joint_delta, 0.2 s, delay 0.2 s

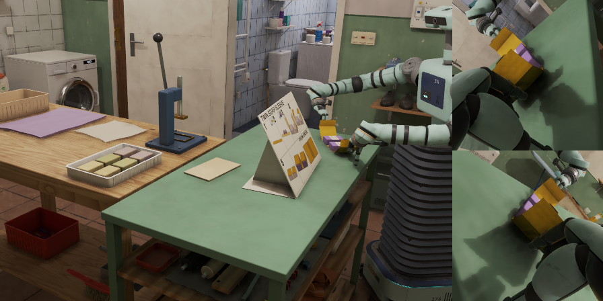R joints 52 54 -44 81 137 -77 -49, 516 -176 886, 0 25 -97, 1 97 25, 54, tips 13 -6 105, 12 84 105, 5 37 63. L joints 52 56 -44 77 143 -82 -53, 519 211 886, 0 -24 -97, 1 97 -24, 53, tips 13 6 105, 12 -84 105, 5 -36 62. Torso joints 243. Base. Camera 1225 1824 1504, -11 -93 -34, -99 11 3

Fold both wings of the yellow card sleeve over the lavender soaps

R480440529497511543475499t500500500i501500499m500500500 L503461503516482540514499t500500500i500500500m500500499 B500500500
